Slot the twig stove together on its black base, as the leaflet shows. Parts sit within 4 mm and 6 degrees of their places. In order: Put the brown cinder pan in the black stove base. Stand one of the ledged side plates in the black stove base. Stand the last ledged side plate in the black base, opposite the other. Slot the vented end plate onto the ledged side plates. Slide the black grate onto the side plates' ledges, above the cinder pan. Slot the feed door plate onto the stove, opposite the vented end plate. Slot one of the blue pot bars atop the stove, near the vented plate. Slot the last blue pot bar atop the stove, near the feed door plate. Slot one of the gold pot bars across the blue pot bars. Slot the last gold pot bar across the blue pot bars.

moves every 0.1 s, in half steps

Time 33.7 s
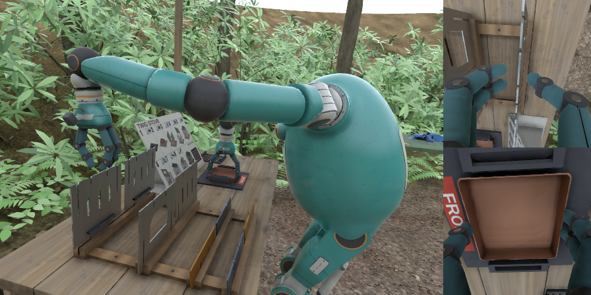C514 R509600538500600500403500523112t500434646i512563647m488563647e557533594 L428551406507600498403508524026t500522646i512479646m488479646e494507386

hold
hold
R500500500t500515503i500488502m500488502 L498516501t500495500i500504500m500504500
R500502500t500501500i500500501m500500501 L497534500501500502500
Rt500499500i500502500m500502500 L497542500t500495500i500504500m500504500
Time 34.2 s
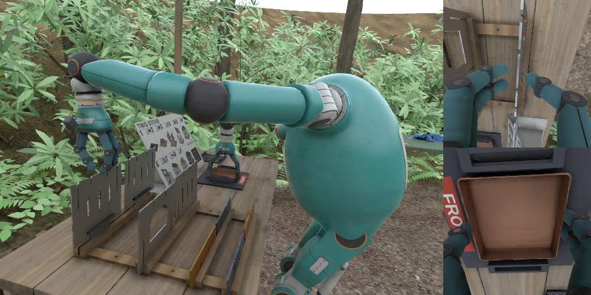C514 R509601537500600500403500523114t500433646i512564647m488564647e557533594 L428555406507600498403507524020t500519646i512481646m488481646e494509386

R503494500500498500500t500498500i500502500m500502500 L500538500t500495500i500504500m500504500
R504468505502490499500t500497500i500503500m500503500 L500538500t500495500i500504500m500504500
R503442510502478499500t500493500i500508500m500507500 L500534500t500495500i500504500m500504500
R507442515503462500500m500508500 L500520500t500495500i500504500m500504500
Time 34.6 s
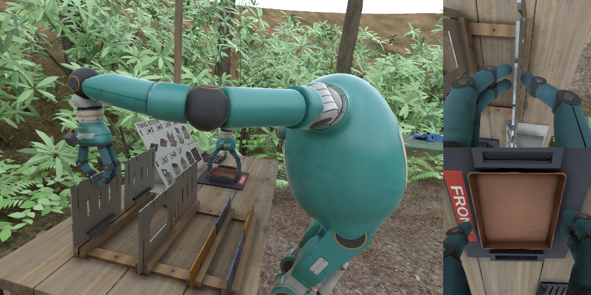C514 R510596538501600500402501517120t500430646i512568647m488567647e557529595 L428562406507600499403507524011t500514646i512485646m488485646e495512385

R512454521503448500500m500505500 L500506500t500495500i500504500m500504500
R511462527506442501500 Lt500495500i500504500m500504500
R513466528506440501500e514462520 Lt500495500i500504500m500504500
R514466530504440502500 Li500505500m500505500
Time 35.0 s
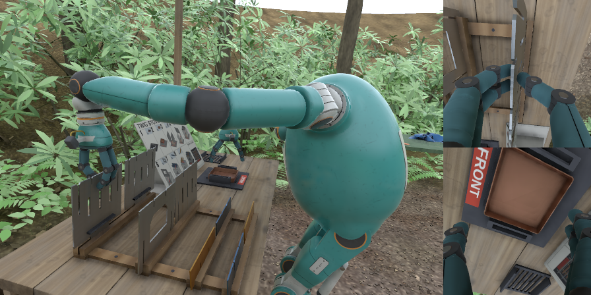C514 R512585544499600504404500473126t500425646i512574647m488574647e560521599 L428564406507600499403507524001t500508646i512489647m488489647e495512385

R516462533504440502500 Lt500496498i500503499m500503499
R519456539504442502500 Lt500486492i500510495m500510495
R520452543504442502500 Lt500478486i500516491m500516491
R522448549504440502500 Lt500476485i500518490m500518490
